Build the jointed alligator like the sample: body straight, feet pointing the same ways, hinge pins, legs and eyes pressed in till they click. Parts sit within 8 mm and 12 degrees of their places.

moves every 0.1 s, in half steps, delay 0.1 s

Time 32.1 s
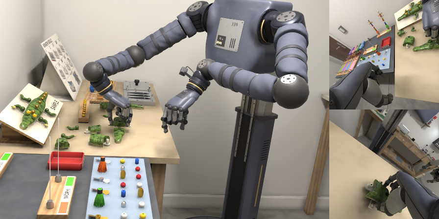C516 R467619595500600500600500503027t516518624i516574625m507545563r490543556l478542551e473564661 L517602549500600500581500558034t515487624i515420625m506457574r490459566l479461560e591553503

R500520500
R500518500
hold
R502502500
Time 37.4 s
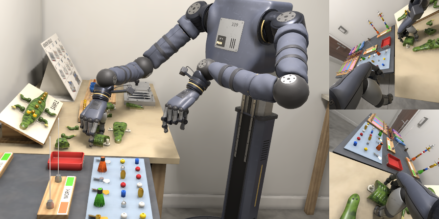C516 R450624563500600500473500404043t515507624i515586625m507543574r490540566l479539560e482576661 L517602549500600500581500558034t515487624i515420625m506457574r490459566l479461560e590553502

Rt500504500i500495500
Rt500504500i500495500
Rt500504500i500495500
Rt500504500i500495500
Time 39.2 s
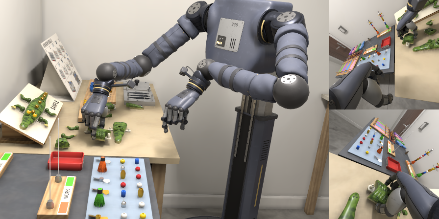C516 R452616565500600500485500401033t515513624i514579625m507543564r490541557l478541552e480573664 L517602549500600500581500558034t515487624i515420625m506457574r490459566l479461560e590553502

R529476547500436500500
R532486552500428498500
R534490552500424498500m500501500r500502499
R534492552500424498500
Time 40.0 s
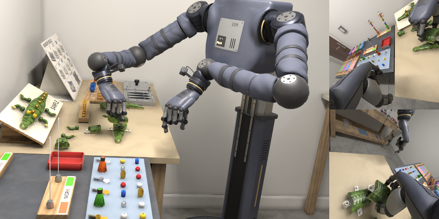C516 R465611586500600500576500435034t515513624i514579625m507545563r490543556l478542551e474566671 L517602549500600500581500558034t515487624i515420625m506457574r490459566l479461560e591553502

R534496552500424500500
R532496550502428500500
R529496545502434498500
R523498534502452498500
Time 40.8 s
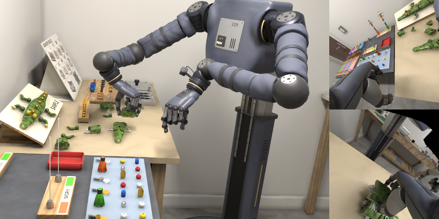C516 R474610601500600499600500503034t515513624i514579625m507545563r490543556l478542551e472563671 L517602549500600500581500558034t515487624i515420625m506457574r490459566l479461560e590553502

R500500498502500500500
hold
R500500502
R492504509
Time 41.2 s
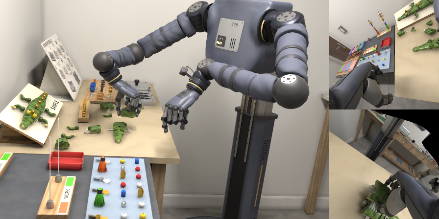C516 R474610601500600500600500503034t514513624i514579625m507545563r490543556l478542551e472563670 L517602549500600500581500558034t515487624i515420625m506457574r490459566l479461560e590553502

R483508519
R470516534500502500500
R463522540
R470530534500502500500
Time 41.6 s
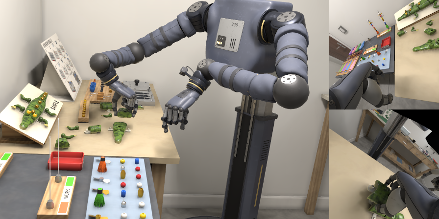C516 R468613607500600500600500502034t514513624i514579625m507545563r490543556l478542551e472563675 L517602549500600500581500558034t515487624i515420625m506457574r490459566l479461560e590553502

R482532521
R494528509
R498522502
R500520498
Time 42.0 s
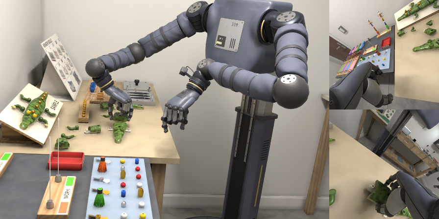C516 R466619610500600500600500502034t514513624i514579625m507545563r490543556l478542551e473564676 L517602549500600500581500558034t515487624i515420625m506457574r490459566l479461560e590553502

R502520498
R502522500
R500522500
hold
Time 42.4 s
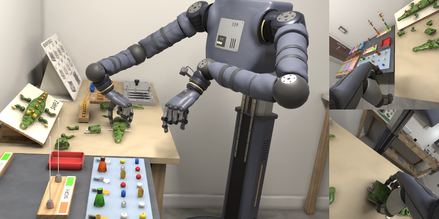C516 R466623610500600500600500502034t514513624i514579625m507545563r490543556l478542551e473565675 L517602549500600500581500558034t515487624i515420625m506457574r490459566l479461560e590553502

R500502500
hold
hold
Rt501523496i503478496
Rt500508499i501492499
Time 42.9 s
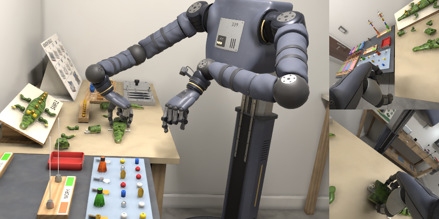C516 R466624610500600500600500502034t514513624i514579625m507545563r490543556l478542551e473565675 L517602549500600500581500558034t515487624i515420625m506457574r490459566l479461560e590553502

Rt500499500i500501500
Rt500498500i500502500
Rt500497500i500503500
Rt500496500i500504500
Rt500494500i500507500m500499505r500498504l501498502
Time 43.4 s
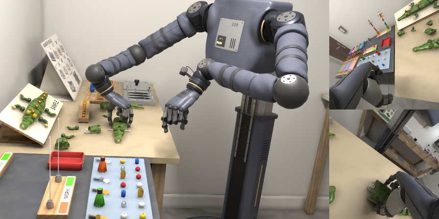C516 R466624610500600500600500502040t514509624i514583625m507545563r490543556l478542551e473565675 L517602549500600500581500558034t515487624i515420625m506457574r490459566l479461560e590553502

Rt500496500i500505500m500499506r500499503l500499503
Rt501499500m500500506r500498507l501498506
Rm500500506r500500504
R500498500i501500500m500499505r500499503l500500503
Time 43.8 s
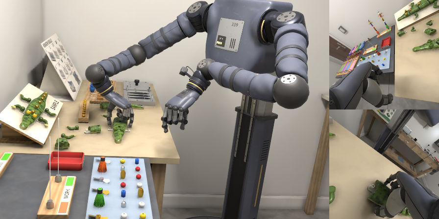C516 R466624610500600500600500502045t515506624i514588625m507544570r490541562l479539557e473565675 L517602549500600500581500558034t515487624i515420625m506457574r490459566l479461560e590553502

R500484500r500500502l500500502
R500468500t500498500i501502500m500500502r500500502l500500502
R499460504500506500500i500502500r500500502
R499458506500514500500r500500502e492482523
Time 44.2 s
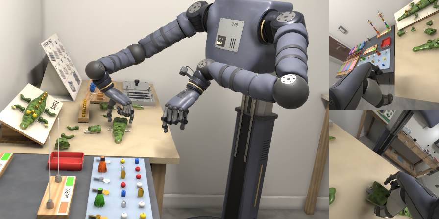C516 R466619610500600500600500501046t515505624i515588625m507544574r490541564l478539559e473564675 L517602549500600500581500558034t515487624i515420625m506457574r490459566l479461560e590553502

R496468510500522500500
R494482513500532500500r500499501
R492492521498548498500
R489498529498564500500
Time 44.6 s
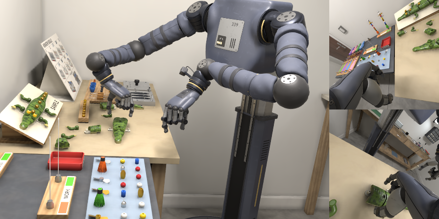C516 R465613613500600500597500475047t515504624i515589625m507544574r490540566l478539559e473561685 L517602549500600500581500558034t515487624i515420625m506457574r490459566l479461560e591553502

R488500533500574500500
R488500535500578500500
R488498535500578500500
R487498532500578500500
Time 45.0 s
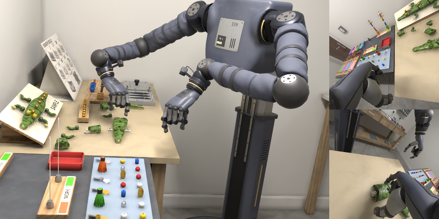C516 R462613620500600500568500427048t515504624i515589625m507544574r490540566l478539559e479558704 L517602549500600500581500558034t515487624i515420625m506457574r490459566l479461560e591553502

R487500532500580500500
R487500532500580500500e528446576
R488500535500580500500
R488500535500578500500
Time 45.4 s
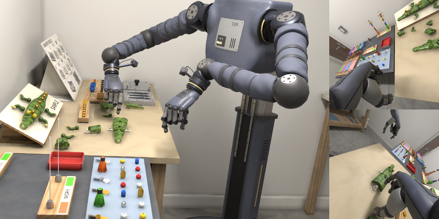C516 R459613628500600501515501401048t515504624i515589625m507544574r490540566l478539559e485548720 L517602549500600500581500558034t515487624i515420625m506457574r490459566l479461560e591553502

R489500531500576500500
R487498528498574500500e521464534
R487498528498572500500
R489500529500570500500
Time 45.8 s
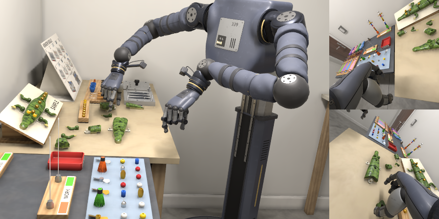C516 R456613634500600500461500408048t515504624i515589625m507544574r490540566l478539559e490539728 L517602549500600500581500558034t515487624i515420625m506457574r490459566l479461560e591553503

R487500528500572500500
R487500532500576500500
R486500534502580502500
R486500534502582502500
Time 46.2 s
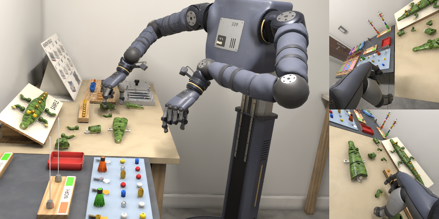C516 R454613641500600500419500442048t515504624i515589625m507544574r490540566l478539559e495543730 L517602549500600500581500558034t515487624i515420625m506457574r490459566l479461560e591553503

R484500534500582500500
R485500532500580500500
R487500532502580500500
R488500533502580498500
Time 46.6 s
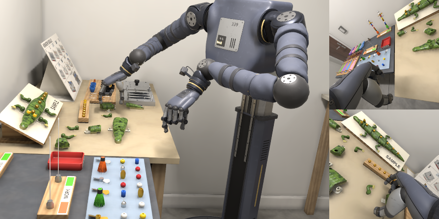C516 R451612648499600499400499498048t515504624i515589625m507544574r490540566l478539559e501559726 L517602549500600500581500558034t515487624i515420625m506457574r490459566l479461560e591553503

R487500532502580498500
R487500532502580498500
R488502533502580498500
R488502533500580498500
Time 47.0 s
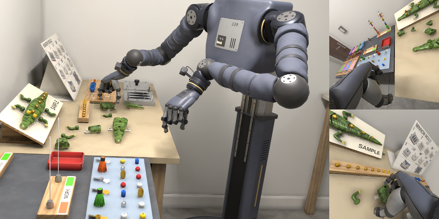C516 R448612656499600500416500554048t515504624i515589625m507544574r490540566l478539559e504573715 L517602549500600500581500558034t515487624i515420625m506457574r490459566l479461560e591553503

R488502522500572498500e455500464
R491500517500560498500e402422504
R490498523502552498500e396392517
R492498525502542498500e430418509
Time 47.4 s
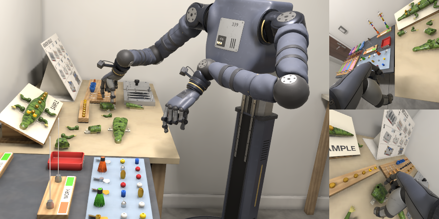C516 R445612660499600500450500586048t515504624i515589625m507544574r490540566l478539559e489563713 L517602549500600500581500558034t515487624i515420625m506457574r490459566l479461560e591553502

R495498517500532498500e460452499
R501498508500518498500e480476499
hold
R500500500
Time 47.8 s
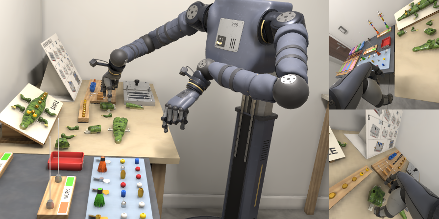C516 R445612663500600500463499593048t515504624i515589625m507544574r490540566l478539559e484556713 L517602549500600500581500558034t515487624i515420625m506457574r490459566l479461560e590553502

hold
hold
hold
R500500498
R501500496
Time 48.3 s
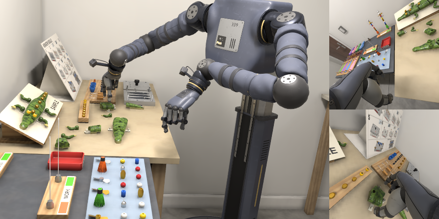C516 R445612663500600500463500593048t515504624i515589625m507544574r490540566l478539559e484557712 L517602549500600500581500558034t515487624i515420625m506457574r490459566l479461560e590553502

hold
hold
hold
R494508501
R486518502
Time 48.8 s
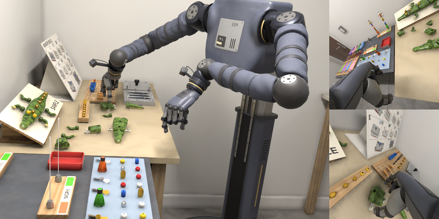C516 R445612662500600500463500593048t515504624i515589625m507544574r490540566l478539559e484557712 L517602549500600500581500558034t515487624i515420625m506457574r490459566l479461560e590553502

R486534502500502500500
R488546502
R494544501
R498532502
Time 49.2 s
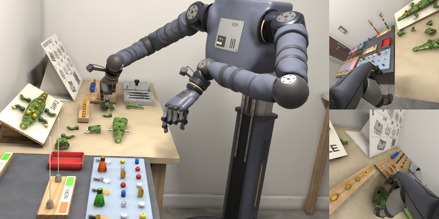C516 R442620663500600500464500593048t515504624i515589625m507544574r490540566l478539559e485560710 L517602549500600500581500558034t515487624i515420625m506457574r490459566l479461560e590553502

R502516500
hold
hold
Rt500504500i500495500
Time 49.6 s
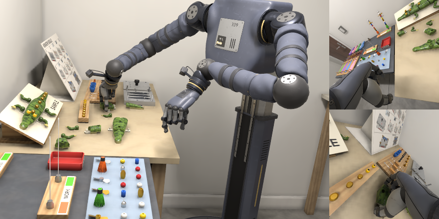C516 R442624663500600500464500593047t515504624i515589625m507544574r490540566l478539559e485561710 L517602549500600500581500558034t515487624i515420625m506457574r490459566l479461560e590553502

Rt500505500
Rt500505500i500495500
Rt500504500i500495500
Rt500504500i500495500
Rt500504500i500495500
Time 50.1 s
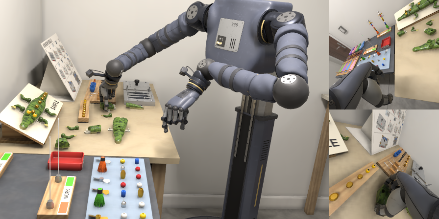C516 R442623663500600500464500593039t515510624i515582625m507544574r490540566l478539559e485561710 L517602549500600500581500558034t515487624i515420625m506457574r490459566l479461560e590553502

Rt500504500i500495500
Rt500505500i500494500
Rt501516498i501484498m500500497r500500498l501500498
Rt502527495i503474494r500500497
Rt502529495i503472494m500500497l501500497
Rt502531494i503470493m500500497r500500497
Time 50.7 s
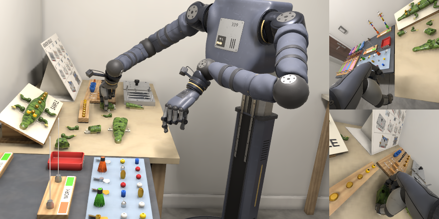C516 R442623663500600500464500593034t515513624i515579625m507544571r490540564l479539557e485561710 L517602549500600500581500558034t515487624i515420625m506457574r490459566l479461560e590553502

R500500500m500500497r500500497l500500498
Rm500500497l500500498
Rm500500497r500500497l500500498
R500498500
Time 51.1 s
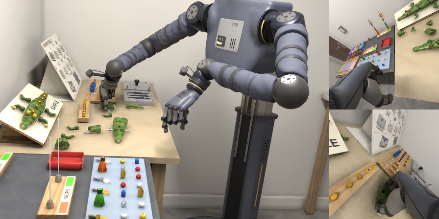C516 R442624663500600500464500593034t515513624i514578625m507544568r490540561l479540555e485561710 L517602549500600500581500558034t515487624i515420625m506457574r490459566l479461560e590553502

R500486498m500500497r500501497l500501498
R503472494500496500500
R511464482500482500500i505471493m500500497l500501498e491480507
R520462465500466500500m500501498r500501498
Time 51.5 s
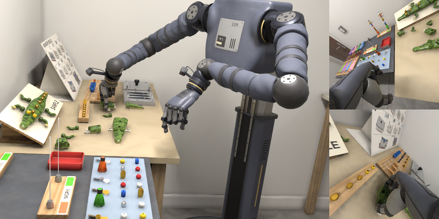C516 R442620662500600500461500592034t515513624i514578625m507544565r490541558l479541553e484559711 L517602549500600500581500558034t515487624i515420625m506457574r490459566l479461560e590553502

R529474446498448500500
R538486429498434500500
R543492422500428500500r499502499l500501499
R544492420500426500500
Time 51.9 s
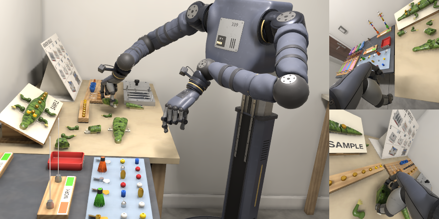C516 R448615651500600500432500573034t515513624i516579625m507545563r490541556l478541552e483558711 L517602549500600500581500558034t515487624i515420625m506457574r490459566l479461560e590553502

R541492422500426500500
R541492422500426500500e489496490
R541492426498428500500
R537492433498436500500
